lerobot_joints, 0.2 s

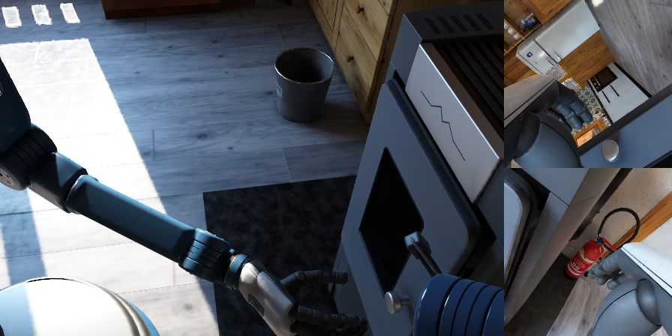R joints 52 52 -59 105 -140 70 -130, 780 -293 791, 0 0 -100, 100 0 0, 136, tips 21 -15 175, 30 148 177, 6 149 178, -18 150 173, -40 147 146. L joints -2 5 -35 90 -24 4 -64, 678 -90 621, 100 0 -2, 0 100 4, 81, tips 22 -16 176, 30 -117 178, 5 -119 178, -18 -118 173, -39 -120 155. Torso joints 298. Camera 432 -455 1431, 12 66 -74, 99 -16 2
{"right_j1.pos": 51.8, "right_j2.pos": 51.5, "right_j3.pos": -59.1, "right_j4.pos": 104.9, "right_j5.pos": -139.7, "right_j6.pos": 69.7, "right_j7.pos": -130.1, "right_grip.pos": 100, "right_thumb_x.pos": 21.2, "right_thumb_y.pos": -15.5, "right_thumb_z.pos": 175.3, "right_index_x.pos": 29.9, "right_index_y.pos": 148.4, "right_index_z.pos": 177.0, "right_middle_x.pos": 5.6, "right_middle_y.pos": 149.1, "right_middle_z.pos": 178.0, "right_ring_x.pos": -17.8, "right_ring_y.pos": 149.7, "right_ring_z.pos": 172.7, "right_little_x.pos": -39.9, "right_little_y.pos": 147.0, "right_little_z.pos": 145.9, "left_j1.pos": -2.3, "left_j2.pos": 5.5, "left_j3.pos": -35.1, "left_j4.pos": 89.9, "left_j5.pos": -23.6, "left_j6.pos": 3.7, "left_j7.pos": -64.4, "left_grip.pos": 59, "left_thumb_x.pos": 21.6, "left_thumb_y.pos": -15.9, "left_thumb_z.pos": 176.2, "left_index_x.pos": 29.9, "left_index_y.pos": -117.1, "left_index_z.pos": 177.7, "left_middle_x.pos": 5.2, "left_middle_y.pos": -118.6, "left_middle_z.pos": 177.6, "left_ring_x.pos": -17.7, "left_ring_y.pos": -118.5, "left_ring_z.pos": 172.8, "left_little_x.pos": -39.1, "left_little_y.pos": -120.1, "left_little_z.pos": 155.3, "t1.pos": 297.9}

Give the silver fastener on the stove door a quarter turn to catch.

{"right_j1.pos": 51.8, "right_j2.pos": 51.5, "right_j3.pos": -59.1, "right_j4.pos": 104.9, "right_j5.pos": -139.7, "right_j6.pos": 69.7, "right_j7.pos": -130.1, "right_grip.pos": 100, "right_thumb_x.pos": 21.2, "right_thumb_y.pos": -15.5, "right_thumb_z.pos": 175.3, "right_index_x.pos": 30.0, "right_index_y.pos": 148.4, "right_index_z.pos": 177.0, "right_middle_x.pos": 5.6, "right_middle_y.pos": 149.1, "right_middle_z.pos": 178.0, "right_ring_x.pos": -17.8, "right_ring_y.pos": 149.7, "right_ring_z.pos": 172.7, "right_little_x.pos": -39.9, "right_little_y.pos": 147.0, "right_little_z.pos": 145.9, "left_j1.pos": -6.5, "left_j2.pos": 8.0, "left_j3.pos": -35.1, "left_j4.pos": 96.5, "left_j5.pos": -24.0, "left_j6.pos": 2.1, "left_j7.pos": -64.5, "left_grip.pos": 64, "left_thumb_x.pos": 21.6, "left_thumb_y.pos": -12.2, "left_thumb_z.pos": 176.2, "left_index_x.pos": 29.8, "left_index_y.pos": -120.3, "left_index_z.pos": 177.6, "left_middle_x.pos": 5.3, "left_middle_y.pos": -121.3, "left_middle_z.pos": 177.8, "left_ring_x.pos": -17.6, "left_ring_y.pos": -121.2, "left_ring_z.pos": 172.7, "left_little_x.pos": -39.1, "left_little_y.pos": -124.1, "left_little_z.pos": 155.3, "t1.pos": 297.9}
